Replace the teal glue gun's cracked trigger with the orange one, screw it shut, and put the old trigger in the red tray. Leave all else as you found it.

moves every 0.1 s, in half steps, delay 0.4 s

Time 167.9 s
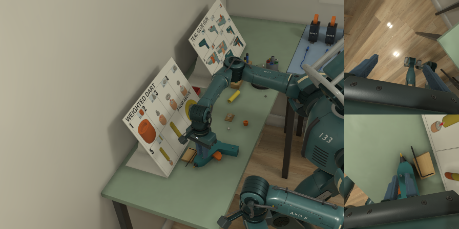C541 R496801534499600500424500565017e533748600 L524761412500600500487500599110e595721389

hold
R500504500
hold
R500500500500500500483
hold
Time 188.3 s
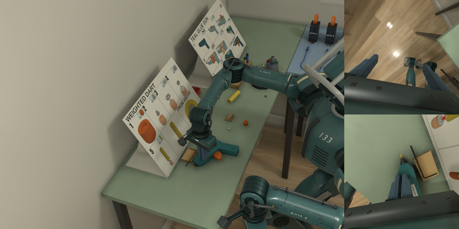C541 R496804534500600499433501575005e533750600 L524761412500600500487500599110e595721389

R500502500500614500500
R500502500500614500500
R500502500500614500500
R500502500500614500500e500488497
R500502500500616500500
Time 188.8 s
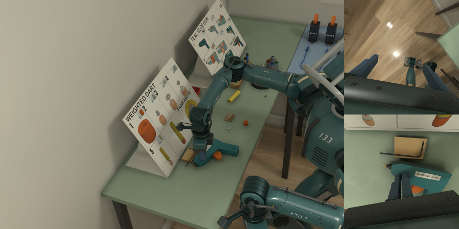C541 R496804534500600499529501596005e533748600 L524761412500600500487500599110e595721390

R500502500500614500500
R500502500502614499500
R500502500502616499500
R500502500500616500500e502488499
R500502500500614500500
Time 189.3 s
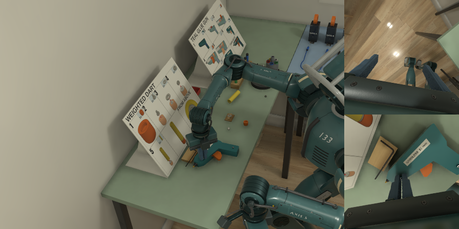C541 R496804534500600499597501524005e534746600 L524761412500600500487500599110e595721390

R500502500500614500500
R500502500500614500500
R500502500500614500500
R500502500502614499500e502486496
R500502500502616499500
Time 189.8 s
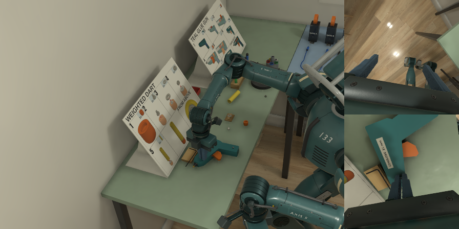C541 R496804534500600499570499428005e534744599 L524761412500600500487500599110e595721389

R500502500502614499500
R498502501500614500500
R498502501500614500500
R498502501502616499500
R500502500502616499500e502482493
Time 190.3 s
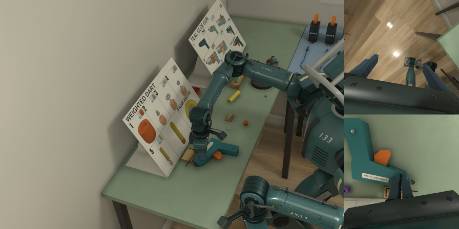C541 R496804534500600499473499404005e534741599 L525761412500600500487500599110e595721389

R500502500502616499500
R500502500500606500500
R500502500500568500500
R500502500500526500500
hold
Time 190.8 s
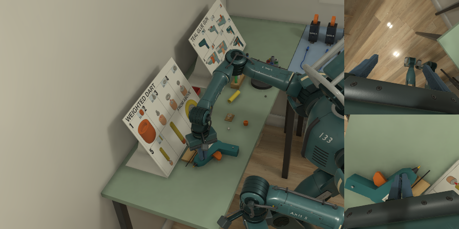C541 R496804534500600499403500474005e535739598 L524761412500600500487500599110e595721390

hold
R500500500500454500510
R500498500500406500508
R498498501500386500500
R500498500500386500500
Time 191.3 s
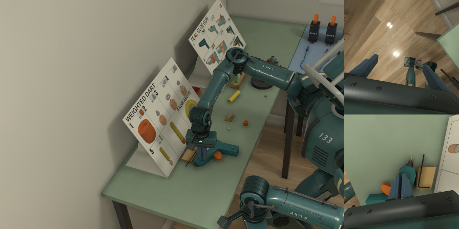C541 R496804534500600499403500525005e535737598 L524761412500600500487500599110e595721390

R500500500500384500500e498506501
R500500500498384501500
R500500500498384501500
R500500500500386500500
R500500500500386500500
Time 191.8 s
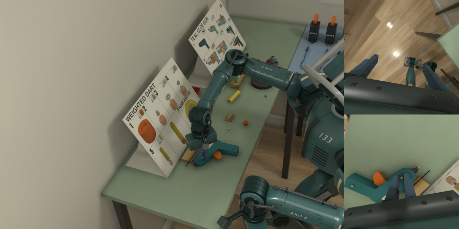C541 R496804534500600499411500454013e534740598 L524761412500600500487500599110e595721390

R500500500500386500500
R500500500498386501500
R500500500498386501500e500506503
R500500500500386500500
R500500500500386500500
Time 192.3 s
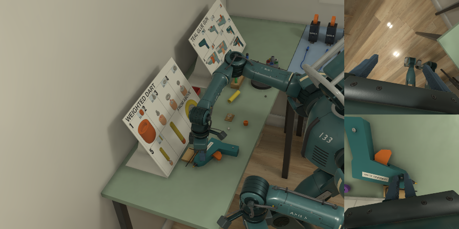C541 R496804534500600499496499400013e534742599 L524761412500600500487500599110e595721389

R500502500500386500500
R500500500499384498500
R500500500500384500500e499504498
R500500500500386500500
R502500499500386500500
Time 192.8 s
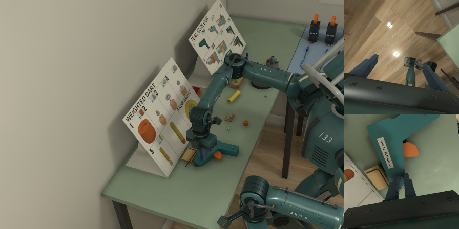C541 R496804534500600499584500445013e534745600 L524761412500600500487500599110e595721389

R500500500499384498500
R500500500499384498500
R500500500498386501500e499500498
R500500500498386501500
R500500500500386500500
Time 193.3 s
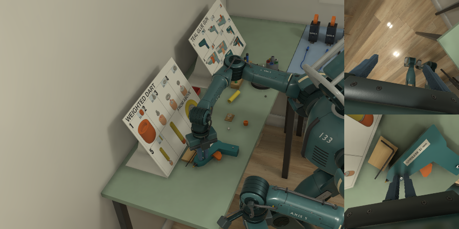C541 R496804534500600499590500544013e533747600 L524761412500600500487500599110e595721389

R500500500500386500500
R500500500500384500500
R500502500500386500500
R500504500500394500487
R500502500500432500500
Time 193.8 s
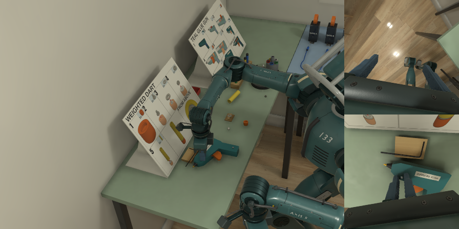C541 R496804534500600499507501600013e533749600 L524761412500600500487500599110e595721389

R500500500500482500500
R500500500500544500500e500490497
R500500500500590500500
R500500500500610500500
R500500500500614500500
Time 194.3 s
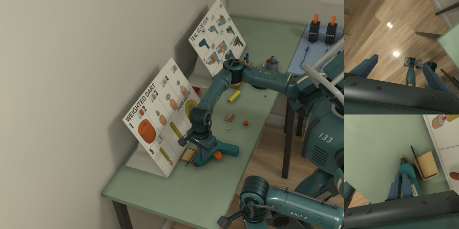C541 R496804534500600499425500567006e533751600 L524761412500600500487500599110e595721389

R500500500500614500500
R500500500500614500500e501492502
R500500500500614500500
R500500500500614500500
R500500500502616499500e500490497
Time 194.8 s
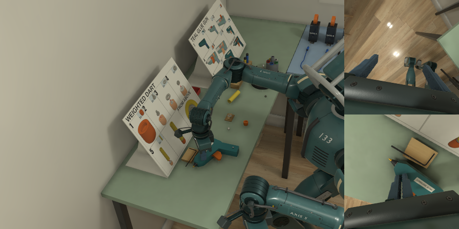C541 R496805534500600499488501599006e533749600 L524761412500600500487500599110e595722390

R500500500502616499500
R500500500500614500500
R500500500500614500500
R500500500500614500500
R500500500502614499500e502490499
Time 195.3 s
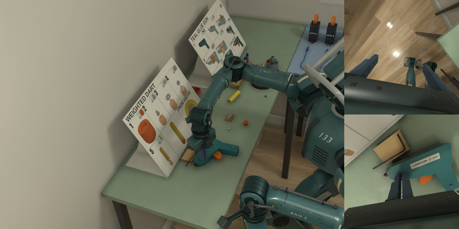C541 R496805534500600499580501560006e533748600 L524761412500600500487500599110e595721389

R500500500502614499500
R500500500502616499500
R500500500501616502500e502488499
R500500500501616502500
R500500500500614500500
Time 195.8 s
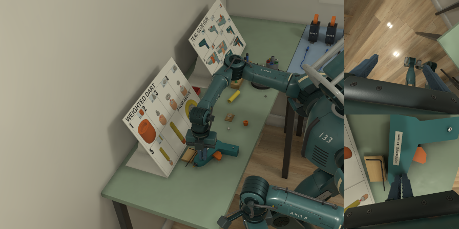C541 R496805534500600499593499463006e534746600 L524761412500600500487500599110e595721389

R500500500500614500500e501486494
R500500500502614499500
R500500500502614499500
R498500501500614500500
R498500501500614500500
